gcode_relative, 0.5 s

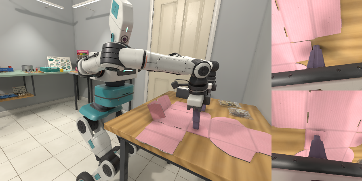R 603 -100 821, 7 27 -96, 0 96 27, 0. L 604 173 816, 0 0 -100, 0 100 0, 0. Base. Camera 648 -676 1090, -52 82 -24, 83 55 5

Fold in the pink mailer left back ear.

T1 G91 G1 X0.0 Y0.0 Z0.0 A0.0 B0.0 C0.0 S0.2
T2 G91 G1 X-1.4 Y-13.9 Z-7.0 A0.0 B0.0 C0.0 S0.3
